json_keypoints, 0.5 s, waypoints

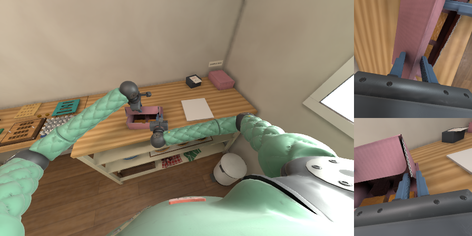R 689 -45 104, 97 -19 -14, -19 -98 -1, 15. L 740 71 161, 34 -6 -94, -92 17 -34, 34. Base. Head -15 49. Camera 139 -20 713, 63 -17 -76, -26 -97 0
{"right": {"points": [572.7, -22.5, 121.3, 692.7, -27.7, 104.1, 686.0, -62.3, 103.8]}, "left": {"points": [699.7, 78.5, 273.8, 715.1, 75.6, 151.8, 764.8, 66.5, 170.2]}, "base": [0.0, 0.0, 0.000], "head": [-0.260, 0.855]}

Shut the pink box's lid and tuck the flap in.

{"right": {"points": [516.2, -87.3, 169.0, 636.2, -73.2, 149.2, 633.4, -121.4, 158.6]}, "left": {"points": [699.9, 78.3, 272.1, 716.2, 75.1, 150.4, 764.8, 66.5, 168.5]}, "base": [0.1, 0.0, 0.000], "head": [-0.258, 0.855]}
